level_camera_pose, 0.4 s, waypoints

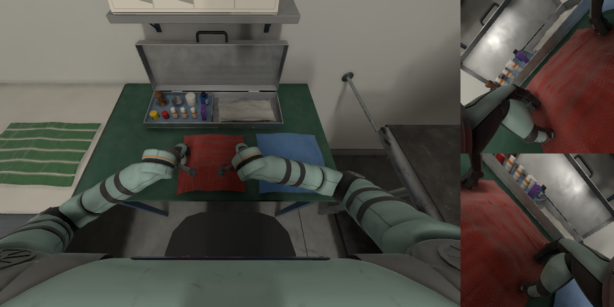R 36 527 253, 0 100 0, 0 0 100, 46, tips 12 10 104, 18 69 105, 3 69 105. L -166 527 251, 0 100 0, -1 0 -100, 45, tips 13 -11 105, 18 -68 105, 3 -68 105. Base. Head 0 54. Camera 542, 0 88 47, 100 0 0
R509632313500600500500500600046t500500500i500500500m500500500 L458632313500600500499500400045t500500500i500500500m500500500 B500500500 E500500

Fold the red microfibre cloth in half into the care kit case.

R509633313500600501500499600046 L458633313500600500499500400046t500501500 B500499500 E501500
